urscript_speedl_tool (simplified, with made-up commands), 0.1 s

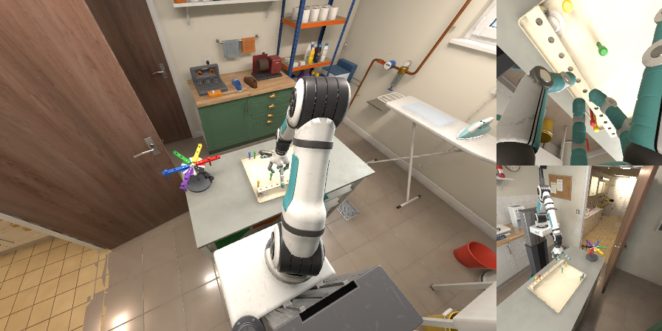R 162 749 574, -1 100 0, 90 1 43, 27, tips 0 -21 147, 112 -36 130, 13 17 146, -13 17 147, -113 -37 129. Base. Camera 933, 0 78 63, 100 0 0

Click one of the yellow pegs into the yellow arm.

speedl(in_tool([-0.073, 0.259, 0.080, 0.00, -0.01, 1.00]), a=5)
rq_move(211)
set_thumb([0.000, 0.000, 0.000])
set_index([0.000, 0.000, 0.000])
set_middle([0.000, 0.000, 0.000])
set_ring([0.000, 0.000, 0.000])
set_little([0.000, 0.000, 0.000])
set_base([0.000, 0.000, 0.00])
